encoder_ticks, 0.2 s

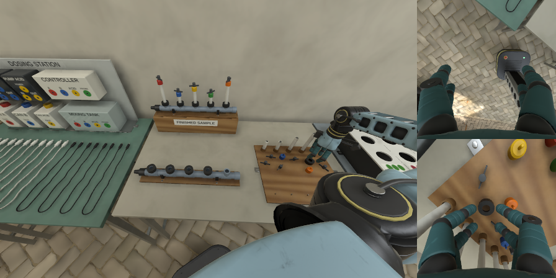R joints 73 115 -97 89 -82 68 38, 221 -654 868, 0 0 -100, -40 92 0, 30, tips 18 -24 131, 19 23 131, -19 23 131, -19 -24 131. L joints 120 95 -96 126 -77 110 -56, 327 375 1068, 0 0 -100, 0 -100 0, 112, tips 19 66 131, 19 -66 131, -19 -66 131, -19 66 131. Torso joints 689. Base. Head -29 47. Camera 121 -40 1389, 60 -33 -73, -49 -87 0
2881,3355,943,3059,1118,2819,2481,30,18,-24,131,19,23,131,-19,23,131,-19,-24,131,3413,3124,954,3486,1168,3303,1413,112,19,66,131,19,-66,131,-19,-66,131,-19,66,131,689,0,0,2048,1714,2581

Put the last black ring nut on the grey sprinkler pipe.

2874,3332,895,3041,1127,2765,2477,30,19,-24,130,19,23,131,-19,24,131,-19,-24,131,3413,3124,954,3486,1168,3303,1413,112,19,66,131,19,-66,131,-19,-66,131,-19,66,131,689,0,0,2048,1715,2581
